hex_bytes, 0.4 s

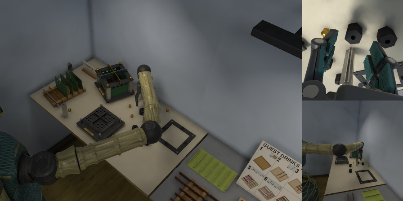R 57 1456 1378, 3 98 -21, 100 -1 10, 60. Base. Camera 2332, 6 72 69, 100 -8 0

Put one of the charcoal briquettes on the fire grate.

8088109FA7FF7FF81C876800800800
